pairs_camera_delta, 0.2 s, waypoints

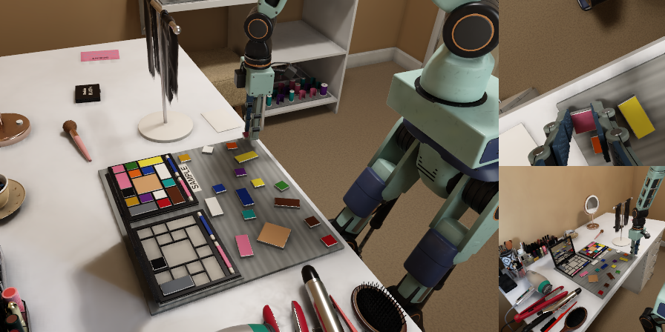R 6 -97 1244, -7 79 61, 26 60 -75, 26. Base. Camera 732, 5 -79 -61

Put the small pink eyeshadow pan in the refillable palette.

position x=-21 y=+10 z=-36 rotation rx=-0.2 ry=-0.5 rz=+0.0 grip=-3 | base forward=+0 left=+0 turn_left=+0.0
